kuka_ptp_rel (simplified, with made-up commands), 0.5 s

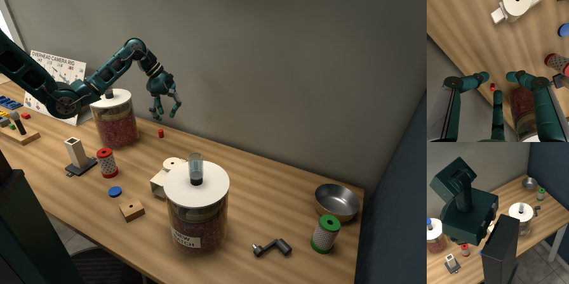R joints 53 21 99 -24 -87 -147, 317 -387 195, -1 1 -100, 3 100 1, 36, tips 0 -27 153, 23 13 152, -23 13 153. Torso joints 780. Base. Camera -533 -532 671, 81 -3 -58, -4 -100 0

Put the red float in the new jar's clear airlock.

PTP_REL {A1 -12.08, A2 3.82, A3 -21.70, A4 -1.95, A5 16.34, A6 7.83}
